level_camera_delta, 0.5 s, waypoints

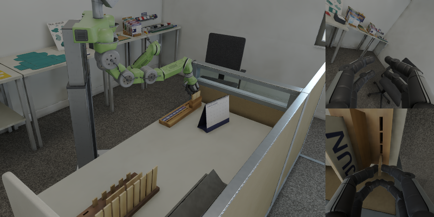R 261 850 1792, 31 94 11, -78 18 60, 1, tips 18 -7 146, 18 9 147, -18 5 145, -18 -6 145. L -49 607 2160, -3 15 99, 81 -58 11, 20, tips 19 18 147, 18 -18 147, -18 -18 147, -18 18 147. Base. Camera 939, 2 48 88, 100 -4 0

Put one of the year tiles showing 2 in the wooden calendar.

R502509499503500503499t500512494i500481491m500485492r500515492 L500500500500500500499i500500500m500499500r500501500 B500500500
